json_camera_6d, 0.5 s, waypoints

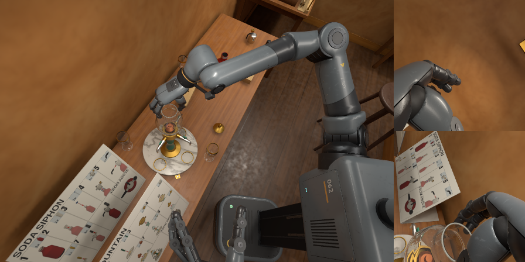R -95 -71 727, -10 43 90, -94 25 -23, 59, tips 16 8 124, 27 84 125, 6 83 125, -13 40 62. L 22 152 370, -9 -93 36, 99 -4 15, 96, tips 17 13 122, 29 -106 123, 6 -107 125, -18 -107 121. Base. Camera 1012, 10 -43 -90
{"right": {"position": [-0.095, -0.071, 0.727], "rotation": [0.317, 0.869, -0.380, -0.943, 0.245, -0.227], "gripper": 0.059, "thumb": [0.016, 0.008, 0.124], "index": [0.027, 0.084, 0.125], "middle": [0.006, 0.083, 0.125], "ring": [-0.013, 0.040, 0.062]}, "left": {"position": [0.022, 0.152, 0.370], "rotation": [0.124, -0.373, -0.920, 0.988, -0.041, 0.150], "gripper": 0.096, "thumb": [0.017, 0.013, 0.122], "index": [0.029, -0.106, 0.123], "middle": [0.006, -0.107, 0.125], "ring": [-0.018, -0.107, 0.121]}, "base": [0.000, 0.000, 0.000]}

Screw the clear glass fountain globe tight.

{"right": {"position": [-0.094, -0.071, 0.727], "rotation": [0.846, 0.511, -0.153, -0.524, 0.742, -0.419], "gripper": 0.058, "thumb": [0.016, 0.009, 0.124], "index": [0.027, 0.083, 0.125], "middle": [0.006, 0.083, 0.125], "ring": [-0.013, 0.040, 0.066]}, "left": {"position": [0.022, 0.152, 0.370], "rotation": [0.124, -0.373, -0.920, 0.988, -0.041, 0.150], "gripper": 0.096, "thumb": [0.017, 0.013, 0.122], "index": [0.029, -0.106, 0.124], "middle": [0.006, -0.107, 0.125], "ring": [-0.018, -0.107, 0.121]}, "base": [0.000, 0.000, 0.000]}
